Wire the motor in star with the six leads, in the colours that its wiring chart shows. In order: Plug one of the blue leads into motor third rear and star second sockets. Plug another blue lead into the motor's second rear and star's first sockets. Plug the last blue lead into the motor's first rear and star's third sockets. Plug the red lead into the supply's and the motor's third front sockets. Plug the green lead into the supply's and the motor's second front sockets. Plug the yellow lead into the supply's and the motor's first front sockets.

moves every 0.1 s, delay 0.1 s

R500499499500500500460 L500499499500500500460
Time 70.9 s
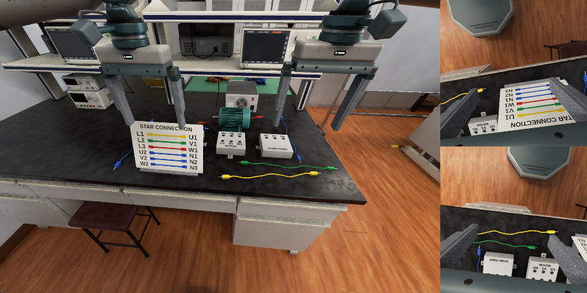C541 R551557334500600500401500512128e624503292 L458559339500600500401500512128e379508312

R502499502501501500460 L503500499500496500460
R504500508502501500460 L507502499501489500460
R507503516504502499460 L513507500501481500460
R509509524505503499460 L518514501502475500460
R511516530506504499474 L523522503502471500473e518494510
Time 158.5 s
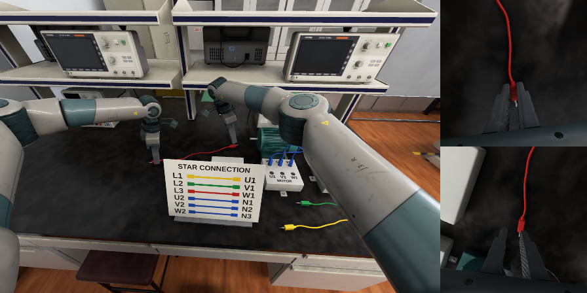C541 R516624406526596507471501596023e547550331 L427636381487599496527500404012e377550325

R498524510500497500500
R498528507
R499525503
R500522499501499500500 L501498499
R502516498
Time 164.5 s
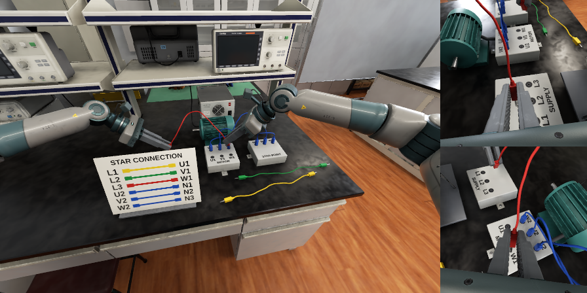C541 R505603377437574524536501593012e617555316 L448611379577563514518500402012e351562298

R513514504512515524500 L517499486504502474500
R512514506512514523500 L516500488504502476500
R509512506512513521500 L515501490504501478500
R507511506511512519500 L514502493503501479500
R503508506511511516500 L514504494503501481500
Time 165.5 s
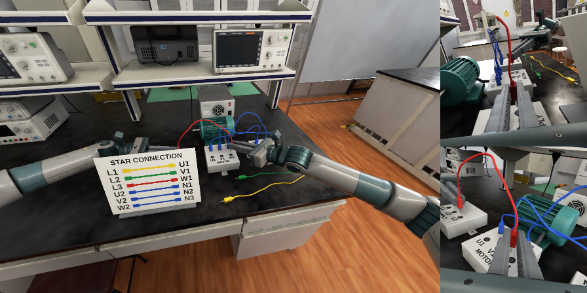C541 R510611382425527561564502577012e631599293 L458613373598513514514499401012e351584291

hold
hold
R502507501e500499501 L501503498
R503515503e499502500 L500507497e501500502
R503517503e498504499 L500509497e502502502
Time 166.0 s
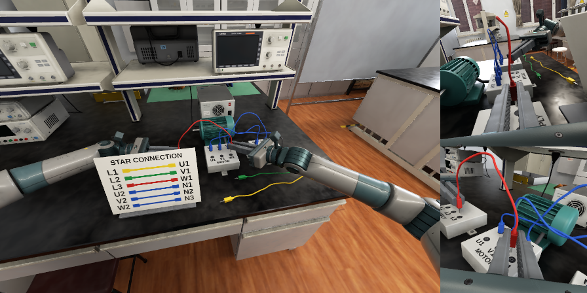C541 R510612383426527561564501577012e630600293 L458614373598513514514499401012e351584291

R501514501e498505499 L500509498
R501512499e497506499 L501511499
R500512499e498506498 L501512499
R501509499e498505499 L501509499
Re499502500
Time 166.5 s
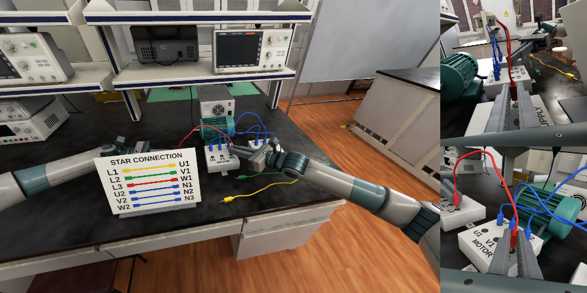C541 R511618384426527561564501577012e630602292 L458618373598513514514499401012e352586292

R501504499
hold
hold
R501509499 L502509499
R501514499 L502514499
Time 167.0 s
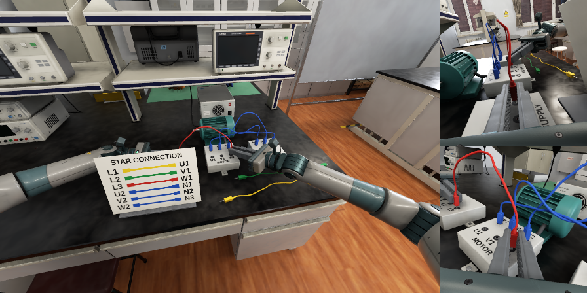C541 R511619384426526561564501577012e629603292 L458619373598513514514499401012e352586292

R501518499 L502518499
R500520499 L502520499
R500520499 L502519499
hold
hold
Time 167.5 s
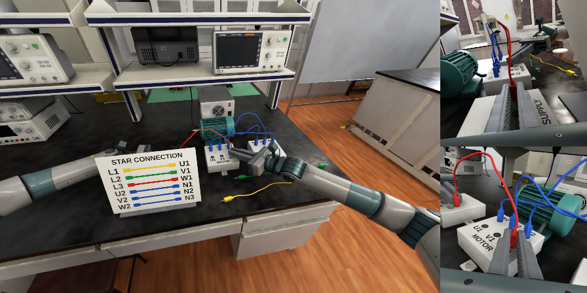C540 R511622385425524562564500577012e628606292 L458622374598510514515500401012e353590294

R500514499 L502514499
R500508500 L502507499
R500501500e503489505 L502500499
R501499500e503489505 L502498499
R501499499e501492504
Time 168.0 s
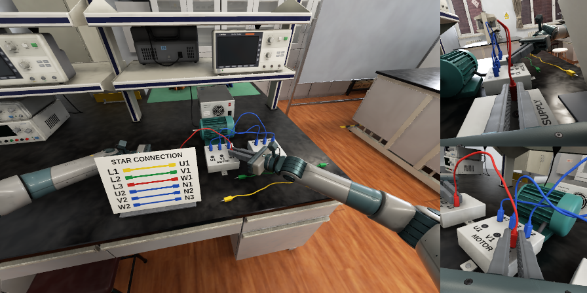C540 R511621384425525562564501577012e629606292 L458621374598511514514500401012e353589293

Re500497502 L501498499
hold
hold
hold
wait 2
R502499499
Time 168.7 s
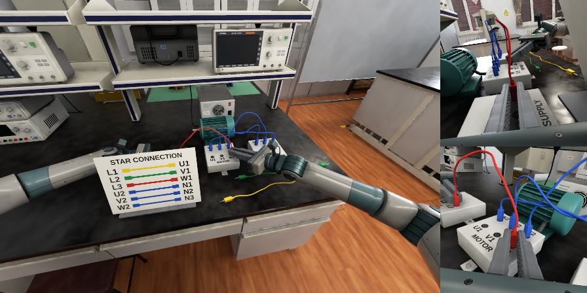C541 R511621383426527561564501577012e629604291 L458621373598513514514499401012e353587292

hold
hold
R502499499500500500511 L501498499500500500511
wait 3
L500500499
R501499499
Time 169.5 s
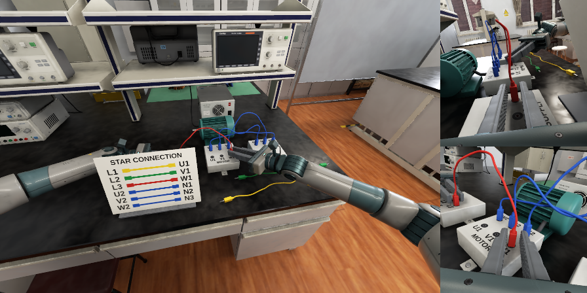C541 R511621384426527561564501577023e629603291 L458621373598513514514499401023e352587292

R506496495 L493496498500500501500
R514491488499500498500 L482491496500500502500
R519487484496498495500 L474483495500500506500
R520487483491496489500 L474474495499499512500
R522490486488494484500e519420518 L482464496498500517500
R526494488486493481500e515411519 L492458498497500520500
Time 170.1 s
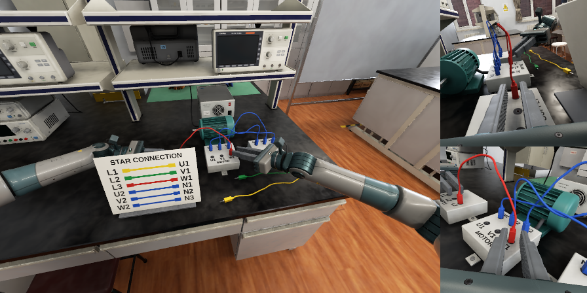C541 R516618380426533559563501578023e635595291 L451617372597519514515500401023e349581288

R531496489486493480500 L502453500496500521500
R535497489486493480500 L511451501497499521500
R538497489486492480500 L520449502497499521500e510460525
R542498489486491480500 L529448502497499522500e518460535
R547499489487490479500 L539447502496499523500e528457544
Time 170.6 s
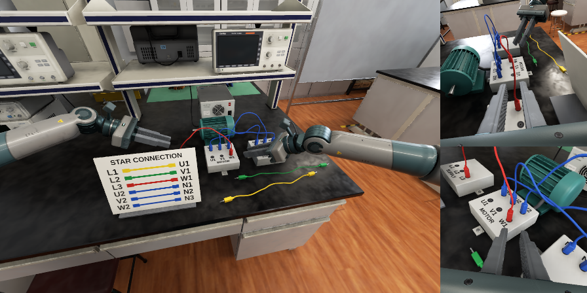C541 R527617376434560545556500583023e640564295 L451600372589544513515500401023e347564291

R552501490487489478500 L547449502496499525500e539454554
R558502490487488477500 L555455500496499526500e551448560
R563502491488487475500 L561464498496499528500e565441563
R568502493489486474500 L565478494496499529500
R572502496490485473500 L567496488496498530500
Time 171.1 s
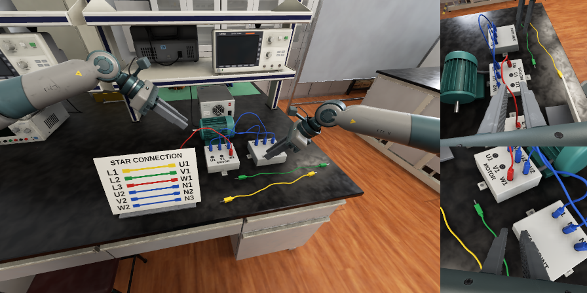C541 R548617372451584522543501590023e640552296 L469580373568572510515499401023e363544312

R574503499491485474500e489480509 L566514484496498529500
R574503501493485476500 L564529482496499527500
R572503504495485478500 L560539481496499525500
R569503505496485479500 L556547480496499523500
R565504507497485480500 L552551480496499522500e592496526
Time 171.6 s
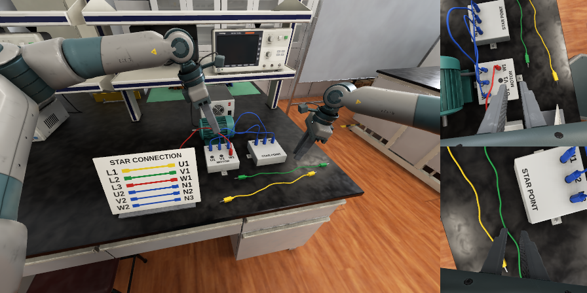C541 R581618372484599502520501598023e636544298 L499584367529596504517499402023e400526333

R562505507499485480500 L547556481496499521500
R557507508500484481500 L542559484497500522500
R551509507501482480500 L536563486497500522500
R541510507501482481500 L528561490497500522500
R528510505502482483500 L517555494497499520500
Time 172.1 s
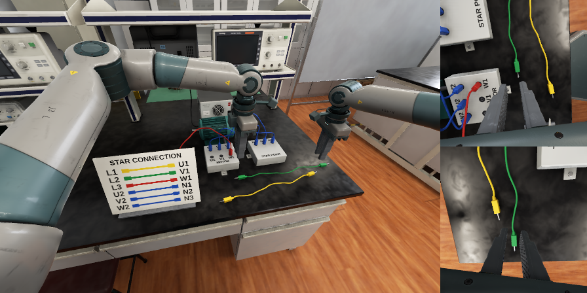C541 R606621375511599499498501600023e635543299 L518608360497600499519499402023e438528342

R515508504502486487500 L508540498498499515500
L502522499499500508500
R501500500
hold
hold
